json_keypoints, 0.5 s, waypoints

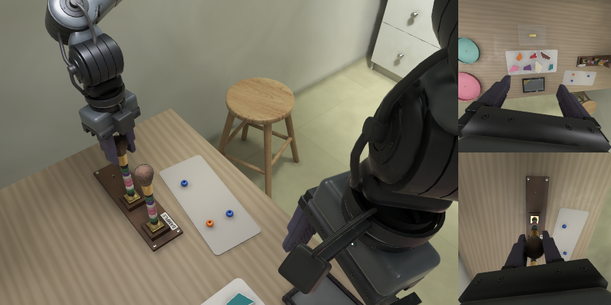R 365 -449 169, 0 0 -100, -99 13 0, 32. L 536 14 375, 4 -17 -98, -53 -84 12, 94. Base. Camera 753 34 759, -60 -36 -71, -52 86 0
{"right": {"points": [365.1, -448.7, 288.7, 391.1, -451.9, 168.7, 339.1, -445.1, 168.7]}, "left": {"points": [530.8, 34.1, 493.1, 505.5, -33.9, 381.9, 565.9, 61.7, 368.0]}, "base": [0.0, 0.0, 0.000]}

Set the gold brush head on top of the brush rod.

{"right": {"points": [365.2, -448.6, 287.6, 374.2, -471.1, 167.6, 355.1, -426.4, 167.7]}, "left": {"points": [530.7, 34.2, 493.0, 505.4, -33.8, 381.7, 565.8, 61.8, 367.9]}, "base": [-0.1, 0.1, 0.000]}
